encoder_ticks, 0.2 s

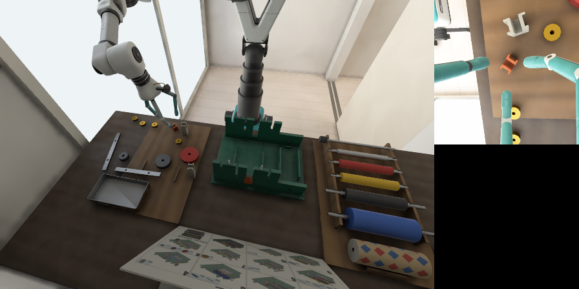R joints 106 53 -122 77 -63 75 -128, 565 -292 74, -15 19 -97, 79 -56 -23, 53, tips 0 -33 200, 29 16 200, -29 17 200. Torso joints 311. Base. Camera 1109 58 644, -61 -17 -77, -22 97 -4
3257,2646,659,2922,1326,2903,588,53,0,-33,200,29,16,200,-29,17,200,311,0,0,2048

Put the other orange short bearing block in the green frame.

3288,2625,627,2994,1211,2847,745,54,0,-34,200,29,17,200,-29,17,200,311,0,0,2048
